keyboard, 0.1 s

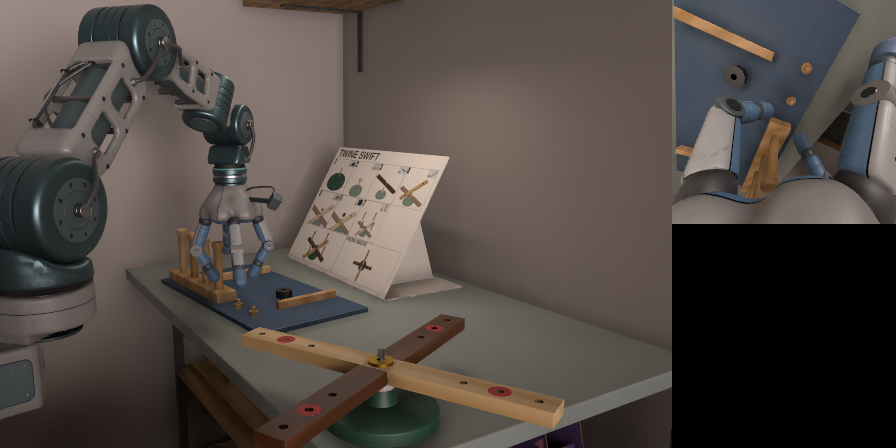R -187 282 1112, 0 100 0, -97 0 -24, 46, tips 0 -32 158, 124 0 138, 0 33 158, -124 0 138. Camera 353, 0 17 98, 100 1 0

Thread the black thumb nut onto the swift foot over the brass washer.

> d10 r1 w4 e1
